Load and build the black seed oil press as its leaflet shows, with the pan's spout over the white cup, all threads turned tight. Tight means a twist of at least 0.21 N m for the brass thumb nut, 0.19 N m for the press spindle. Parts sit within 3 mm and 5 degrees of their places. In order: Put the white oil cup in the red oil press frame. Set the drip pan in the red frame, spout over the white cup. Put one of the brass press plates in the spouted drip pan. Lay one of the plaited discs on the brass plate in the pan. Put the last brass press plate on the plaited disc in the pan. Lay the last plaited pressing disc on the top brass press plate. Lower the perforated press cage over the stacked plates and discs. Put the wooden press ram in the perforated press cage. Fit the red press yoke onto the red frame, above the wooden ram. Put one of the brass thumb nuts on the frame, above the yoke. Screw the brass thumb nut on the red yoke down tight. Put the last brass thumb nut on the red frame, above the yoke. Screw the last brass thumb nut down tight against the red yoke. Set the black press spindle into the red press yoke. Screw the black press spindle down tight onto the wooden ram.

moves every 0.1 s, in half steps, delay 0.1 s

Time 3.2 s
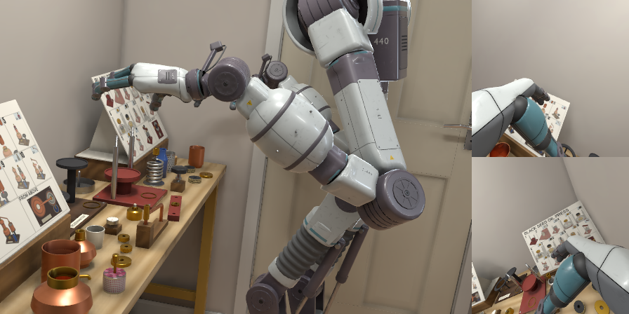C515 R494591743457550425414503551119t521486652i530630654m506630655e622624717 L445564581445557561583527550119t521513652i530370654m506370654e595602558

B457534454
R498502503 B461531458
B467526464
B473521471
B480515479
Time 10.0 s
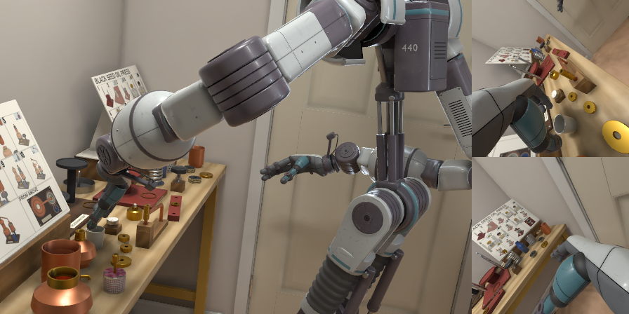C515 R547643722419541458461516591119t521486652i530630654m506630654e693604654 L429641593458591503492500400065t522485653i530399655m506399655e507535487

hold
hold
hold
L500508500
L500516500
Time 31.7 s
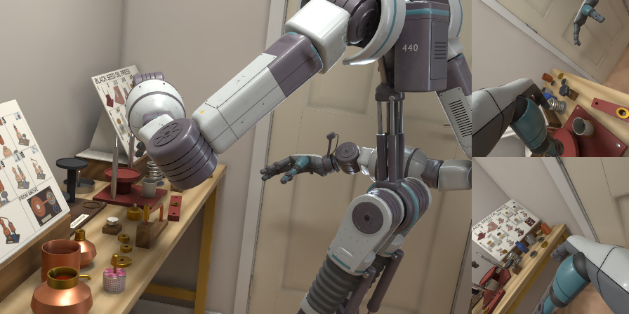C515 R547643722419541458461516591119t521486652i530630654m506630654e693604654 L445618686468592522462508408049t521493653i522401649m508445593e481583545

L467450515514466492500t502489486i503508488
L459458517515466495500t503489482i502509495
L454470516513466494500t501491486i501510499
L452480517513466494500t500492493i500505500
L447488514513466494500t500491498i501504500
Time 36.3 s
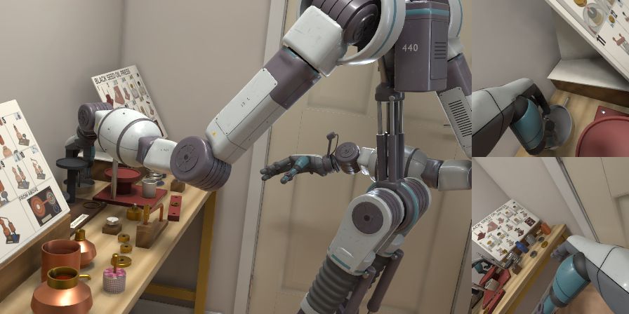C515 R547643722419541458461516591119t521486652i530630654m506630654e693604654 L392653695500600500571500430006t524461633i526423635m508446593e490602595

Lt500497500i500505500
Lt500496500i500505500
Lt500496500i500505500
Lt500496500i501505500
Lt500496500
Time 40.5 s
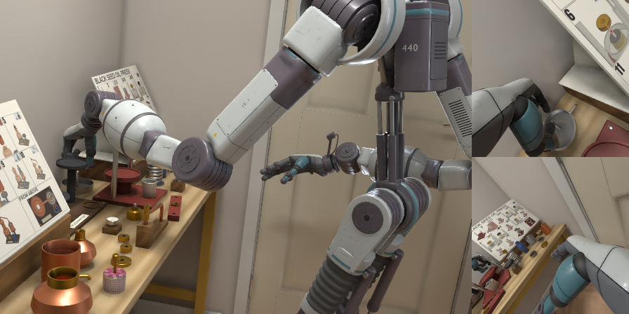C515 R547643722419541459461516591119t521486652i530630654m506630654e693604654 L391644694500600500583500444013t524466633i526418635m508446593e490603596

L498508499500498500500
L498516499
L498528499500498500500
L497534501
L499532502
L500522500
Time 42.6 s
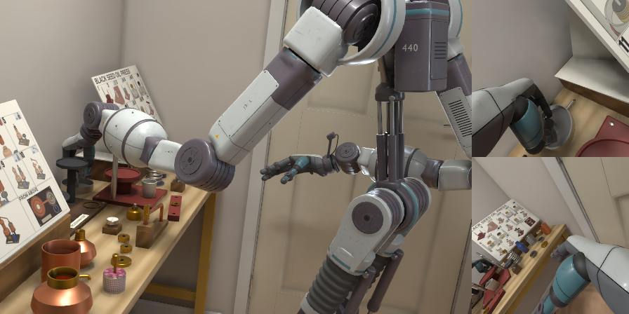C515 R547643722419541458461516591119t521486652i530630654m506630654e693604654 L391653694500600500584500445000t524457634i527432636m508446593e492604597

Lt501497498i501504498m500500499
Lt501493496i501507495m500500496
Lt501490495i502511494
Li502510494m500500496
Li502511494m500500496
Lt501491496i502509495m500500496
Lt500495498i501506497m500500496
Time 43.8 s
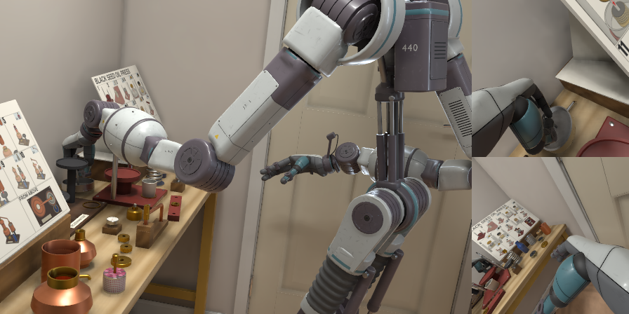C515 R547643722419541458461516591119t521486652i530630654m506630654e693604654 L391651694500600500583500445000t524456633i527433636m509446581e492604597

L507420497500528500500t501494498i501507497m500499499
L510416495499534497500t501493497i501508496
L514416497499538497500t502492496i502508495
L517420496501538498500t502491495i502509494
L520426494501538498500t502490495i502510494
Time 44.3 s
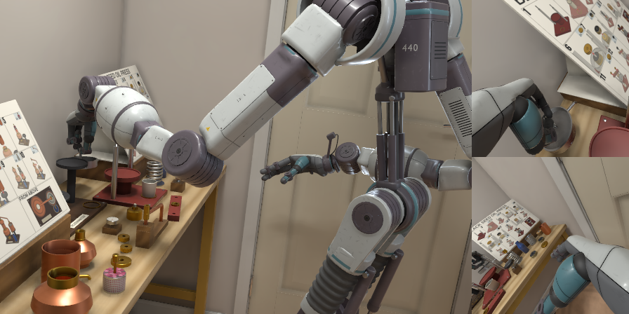C515 R547643722419541459461516591119t521486652i530630654m506630654e693604654 L393631694500600500566500425000t524456633i527433636m509445579e484598590

L525430494499538497500
L528432494498538499500
L530436493500538500500
L535442493501538498500
L538446493499538497500
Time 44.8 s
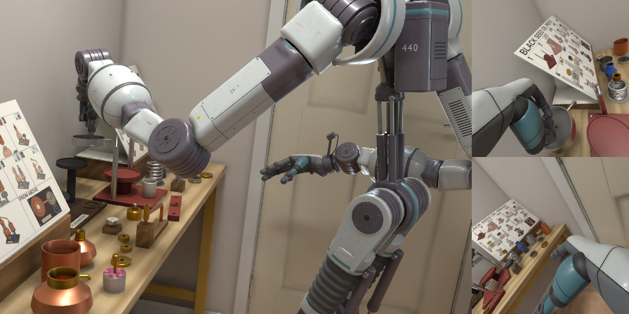C515 R547643722419541458461516591119t521486652i530630654m506630654e693604654 L400612692499600500537500407000t524456633i527433636m509445579e476591585

L543448492499538497500
L550454491499538497500
L557466491499538497500
L561480493499538497500
L559506492499538497500
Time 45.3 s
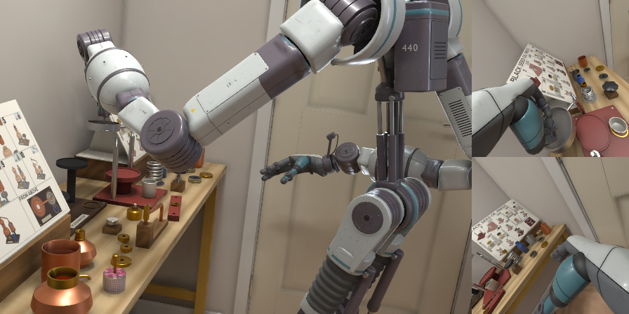C515 R547643722419541458461516591119t521486652i530630654m506630654e693604654 L412600690499600500504500400000t524456633i527433636m509445579e472586581

L554532493499538497500
L543556496499538497500
L530570497499538497500
L519580500501536498500e513514513
L512586500500536500500e512514519
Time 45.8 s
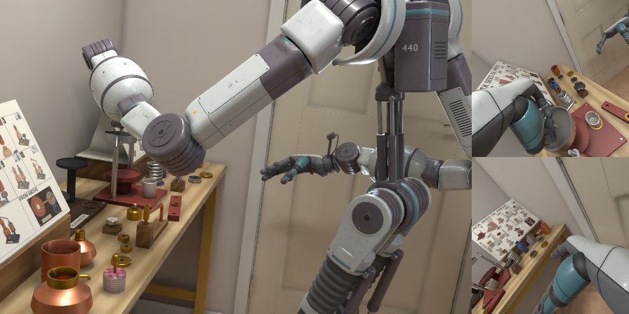C515 R547643722419541458461516591119t521486652i530630654m506630654e693604654 L424610689500600500469500405000t524456633i527433636m509445579e474588579

L507582500498530499500
L504570500498522499500
L503550499500512500500
L501532498
L500514500
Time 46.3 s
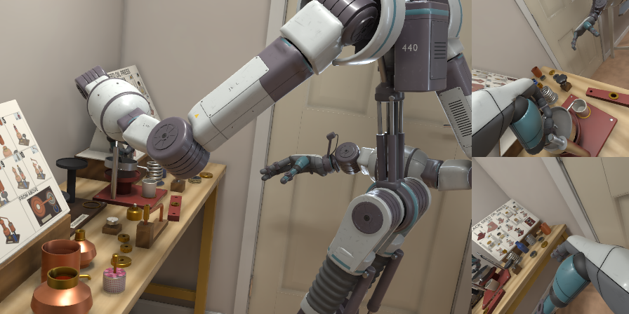C515 R547643722419541459461516591119t521486652i530630654m506630654e693604654 L426630689500600500448500415000t524456633i527433636m509445579e477591583

hold
hold
hold
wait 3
L501498498
hold
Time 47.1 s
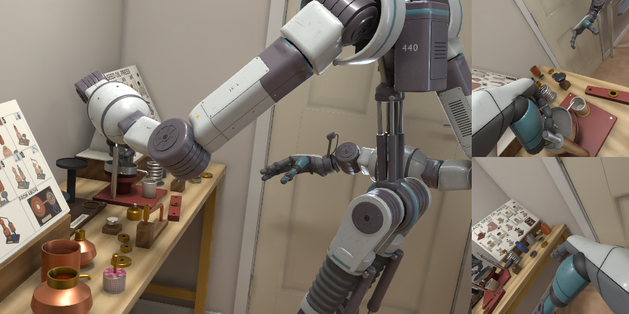C515 R547643722419541458461516591119t521486652i530630654m506630654e693604654 L426632689500600500448500415000t524456633i527433636m509445579e477591583

hold
hold
L500500500507502497500
L503500499512504496500
L503504499513504494500
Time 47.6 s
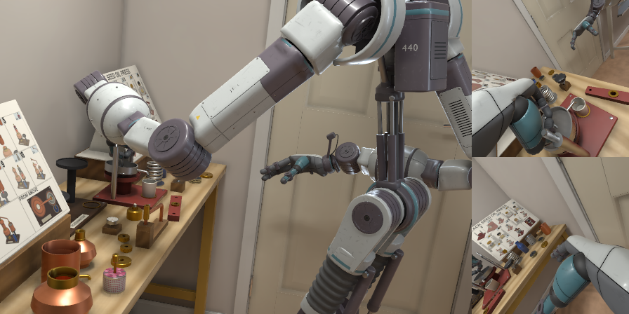C515 R547643722419541458461516591119t521486652i530630654m506630654e693604654 L426632689502600503447503415000t524456633i527433636m509445579e477592583

L503506499513504494500
L502510501
L502514501504502498500
hold
L501504498
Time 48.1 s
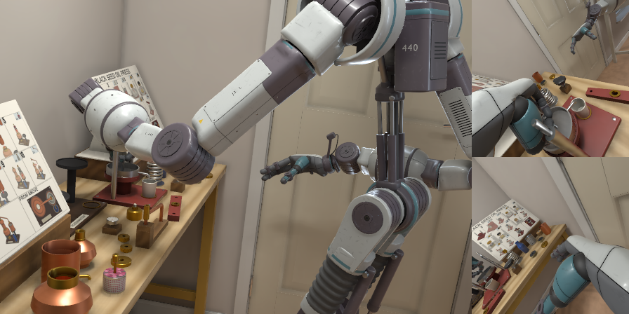C515 R547643722419541459461516591119t521486652i530630654m506630654e693604654 L427634690505599511445512418000t524456633i527433636m509445579e479594582

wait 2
L500502500t501495498i501505497
Lt501500500i500501500
Lt500501500i500499500
hold
Lt500502500i500498500
Lt500502500i500498500
Lt500505500i499495500m500500501
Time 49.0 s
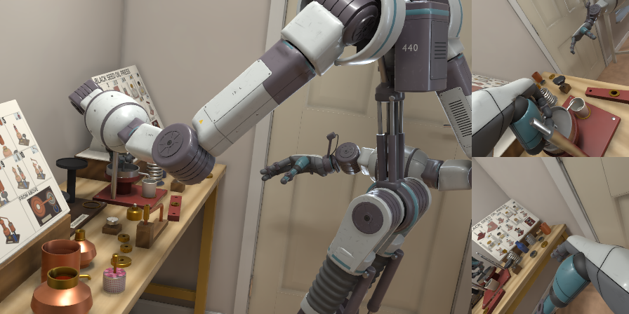C515 R547643722419541458461516591119t521486652i530630654m506630654e693604654 L427635689505599511445512418000t524457633i527432636m509445579e480594582

Lt500508500i499490499m500501506
Lt500506500i499491499m500500507
Lt500502500m500500507
Lt500499500m500500507
Lt500498500m500501506
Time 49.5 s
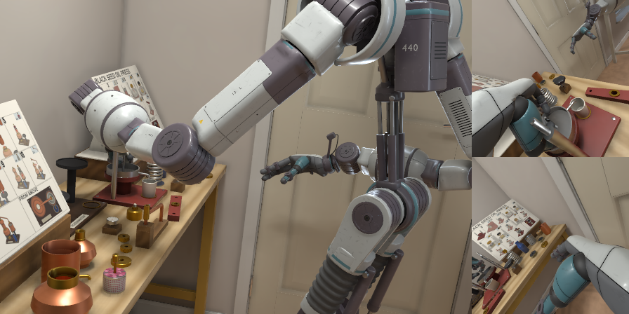C515 R547643722419541458461516591119t521486652i530630654m506630654e693604654 L427634689505599511445512418011t524464633i526422635m509445586e480594582

L500494500m500501505
L500482500
L500462500500498500500t500503500i499496500m500500501
L502440501500496500500t500507500i499493500
L509420508504492505500t500510500i498490500
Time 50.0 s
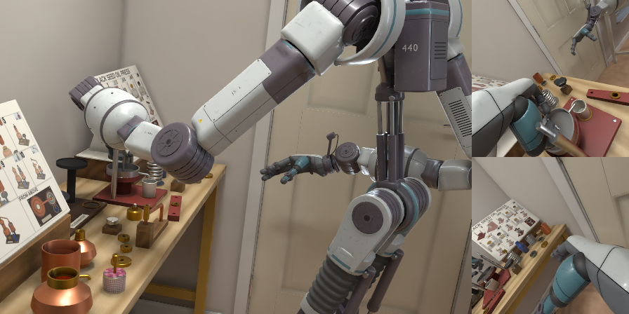C515 R547643722419541458461516591119t521486652i530630654m506630654e693604654 L427630690505599511445512417009t524463633i526421635m509446593e479593582

L522406521509488513500t500510501i498489500
L539414536514482518500t498511506i498489506
L553434552520480522500t498507505
L563460565522480521500
L569480574523480519500t501502502e562552510
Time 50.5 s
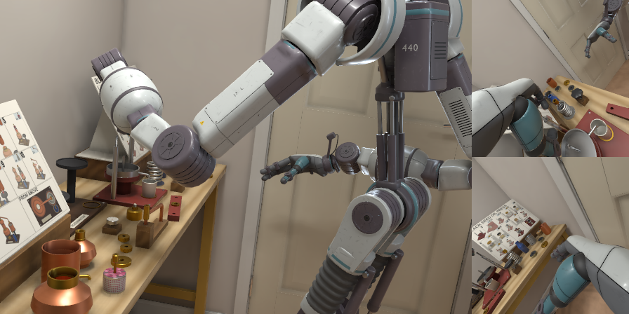C515 R547643722419541458461516591119t521486652i530630654m506630654e693603654 L434609697491598520455513412032t522478638i523404640m509446593e481595577

L572498581522478514500t501501501
L573510583517476506500
L572518585513476499500
L572528585510476495500e577548562
L573536583507476493500e586548566
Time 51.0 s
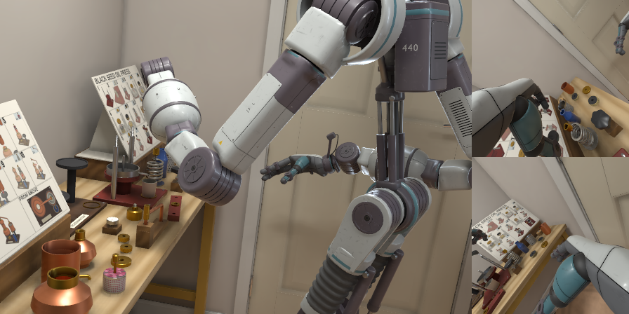C515 R547643722419541459461516591119t521486652i530630654m506630654e693604654 L452608719476592531472524407035t523480639i523404641m509446593e497607585

L571542582507476493500e591544566
L570544581505476492500e572530554
L568552580504476490500e537514535
L563552577499476487500e501498532
L558560574490478482500e479486541
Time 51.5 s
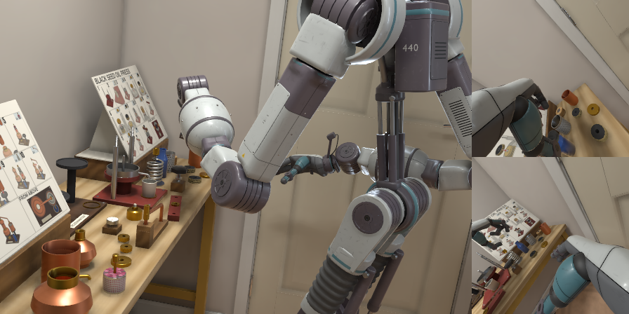C515 R547643722419541459461516591119t521486652i530630654m506630654e693604654 L470619741477592531495530405035t523480639i523404641m509446593e515616600

L553560571483480478500e459474554
L548562563478482475500e447466561
L542568554475484475500e442460563
L535574550475484480500e462464568
L527578540479486485500e499482563
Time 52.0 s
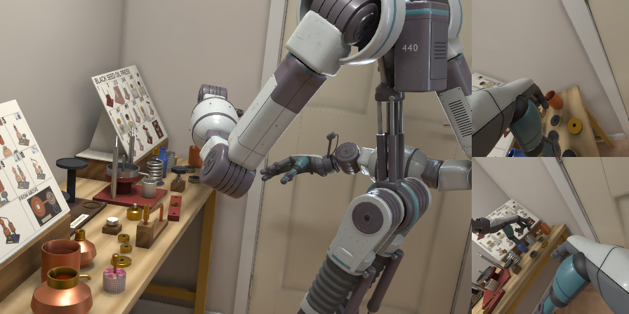C515 R547643722419541459461516591119t521486652i530630654m506630654e693604654 L485636757492599512518513403035t523480639i523404641m509446593e505609615

L519580526486488489500
L511568512493492493500
L502544504
L498522499
L498512499
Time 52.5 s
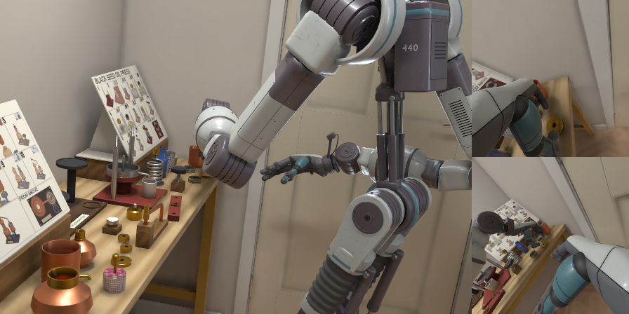C515 R547643722419541459461516591119t521486652i530630654m506630654e693604654 L489654763500600500528500404035t523480639i523404641m509446593e507607625

hold
hold
hold
hold
L499506497
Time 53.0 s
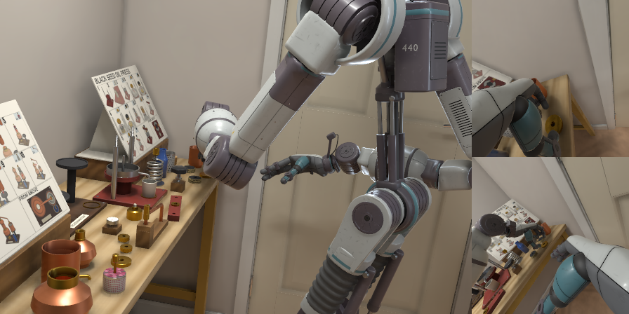C515 R547643722419541458461516591119t521486652i530630654m506630654e693604654 L489655763500600500528500404035t523480639i523404641m509446593e508608625

L498514499
L500522500
L500526500
L498526499
L498518499
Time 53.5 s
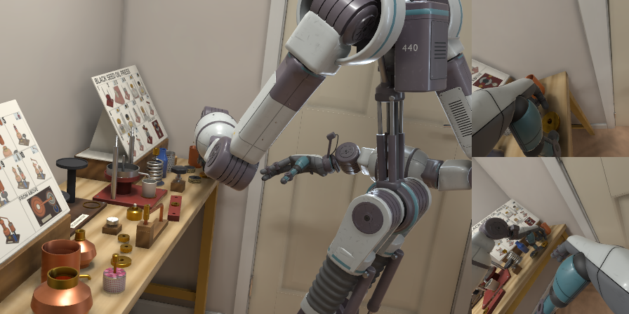C515 R547643722419541458461516591119t521486652i530630654m506630654e693604654 L489660763500600500528500404035t523480639i523404641m509446593e509608624

L500508500
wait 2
L500504500
L500502500t501498497i501502497
Lt501495494i501505494
hold
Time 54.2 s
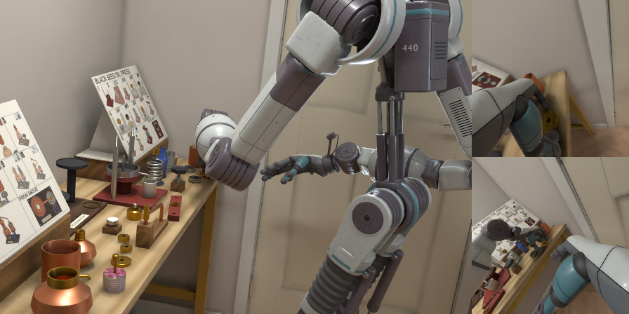C515 R547643722419541458461516591119t521486652i530630654m506630654e693604654 L489661763500600500528500404034t523479639i523404640m509446593e509609624

Lt501496497i501504497
Li500504499
Lt500498500i500505500
Li501505500
Li501505501
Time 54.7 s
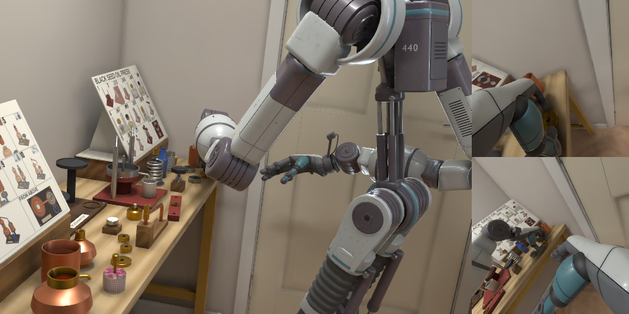C515 R547643722419541459461516591119t521486652i530630654m506630654e693604654 L489661763500600500528500404025t524474633i525412635m509446593e509609624

Lt501495499i501504499m500500499
Lt501490497i501508496m500500496
Lt501486495i502512494
Lt501487496m500500496
Lt500486496i502514495m500500496
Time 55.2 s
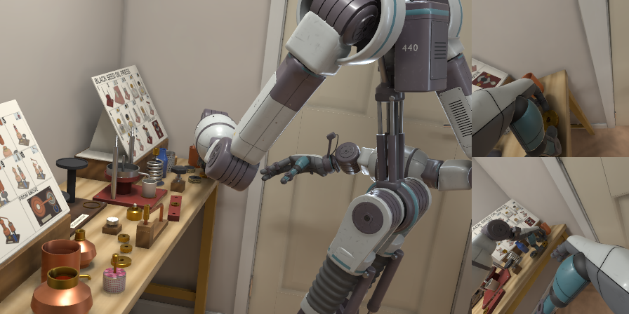C515 R547643722419541458461516591119t521486652i530630654m506630654e693604654 L489661763500600500528500404024t525473634i525412636m509446589e509609624

Lm500500496
Lm500500496
L500498500
L498490499m500500496
L494478494
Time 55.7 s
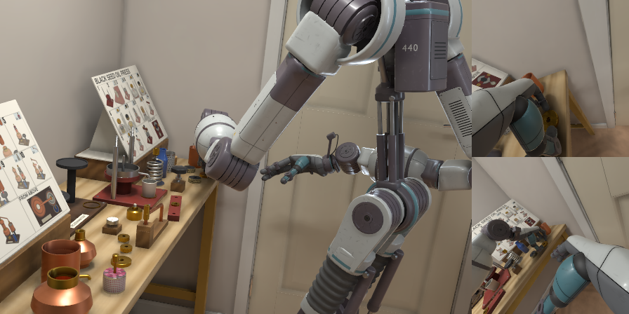C515 R547643722419541458461516591119t521486652i530630654m506630654e693604654 L489661763500600500528500404024t525473634i525412636m509446584e509609624

L484462480
L471450463500498500500m500499498
L457438445500492500500
L449432435500486500500
L445430430498482499500
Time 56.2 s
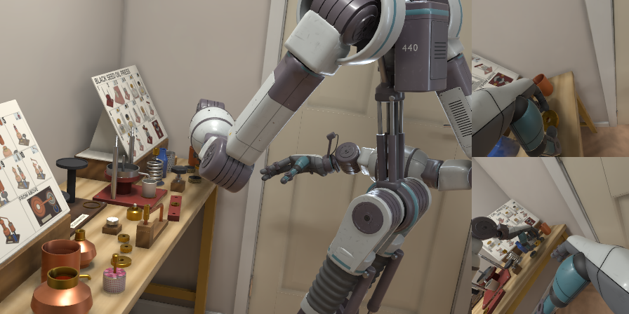C515 R547643722419541458461516591119t521486652i530630654m506630654e693604654 L483650756500600500530501405024t525473634i525412636m509445580e505608618

L445432430498478499500
L443432429498476499500e473492453
L441434428498476499500
L439432429497476501500
L440436427497474501500
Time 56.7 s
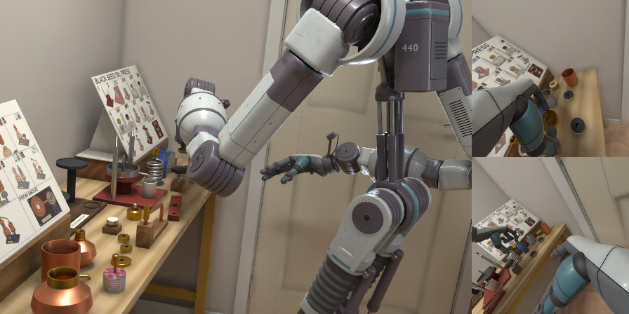C515 R547643722419541458461516591119t521486652i530630654m506630654e693604654 L468632737500600501548501412024t525473634i525412636m509445579e498607604

L438438426497474501500
L436440425498474499500
L434442424498476499500
L434446424498476499500
L434454421497478501500
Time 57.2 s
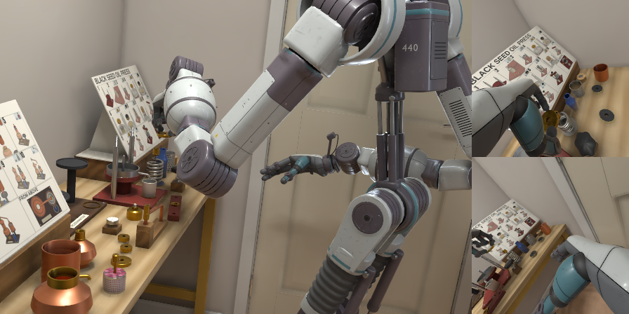C515 R547643722419541458461516591119t521486652i530630654m506630654e693603654 L452615717500600501567500426024t525473634i525412636m509445579e493605594

L430460419499482502500
L429474418500486500500
L432492420498490499500
L443526433
L456556449e507496443
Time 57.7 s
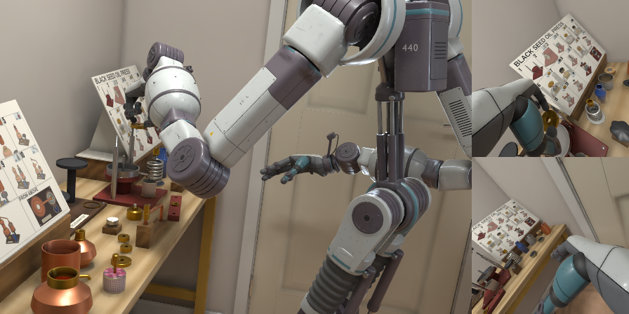C515 R547643722419541458461516591119t521486652i530630654m506630654e693603654 L433607696500600500577500437024t525473634i525412636m509445579e488601580

L472574469e516506456
L486574484e521512473
L498560496e520512487
L499534502
L501514503
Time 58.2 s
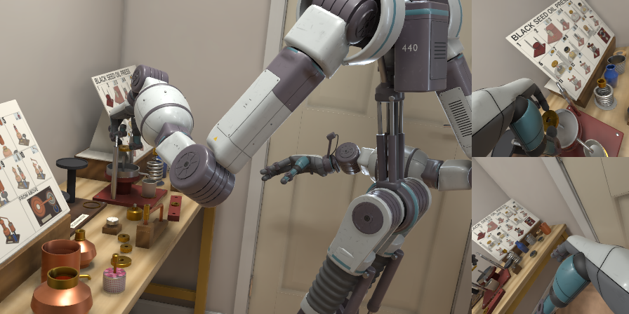C515 R547643722419541458461516591119t521486652i530630654m506630654e693604654 L427624688501600500578499437024t525473634i525412636m509445579e492602571

L503508499
hold
hold
hold
L500502507
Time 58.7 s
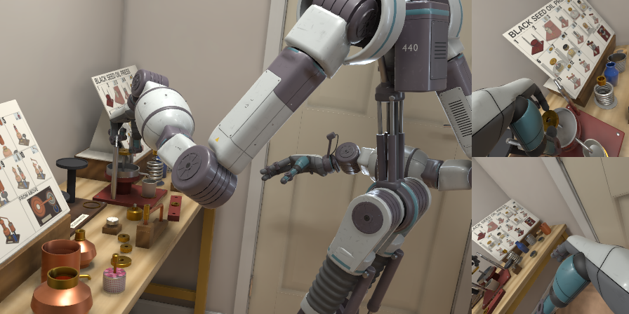C515 R547643722419541458461516591119t521486652i530630654m506630654e693604654 L427626688500600500578500437024t525473634i525412636m509445579e493602571

L500508512
L499516509
L499522502
L500532500
L501540498
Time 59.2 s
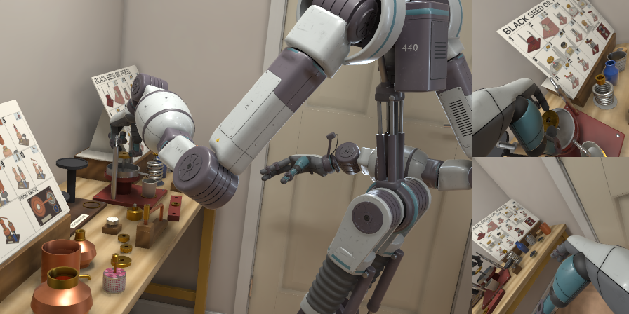C515 R547643722419541458461516591119t521486652i530630654m506630654e693604654 L427630689500600500578499437024t525473634i525412636m509445579e494603572

L500538500
L500530500
L500524500
L500518500
L500508500502500501500
